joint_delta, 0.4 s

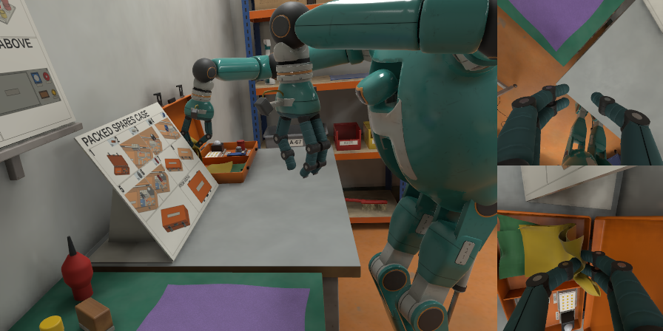R joints 82 45 -56 69 65 -85 47, 648 -227 111, 25 -7 -97, 95 -15 26, 0, tips 0 -7 144, 12 7 146, -12 6 147. L joints 76 82 -53 107 -84 95 -20, 446 331 187, 0 1 -100, 44 -90 -1, 32, tips 0 25 145, 12 -24 147, -12 -24 147. Torso joints 464. Base. Camera 601 974 400, -9 -95 -30, -99 13 -9

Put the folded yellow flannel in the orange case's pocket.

R473452505421557469456500t500528481i500477488m500475485 L500500500500500500500499t500500500i500500500m500500500
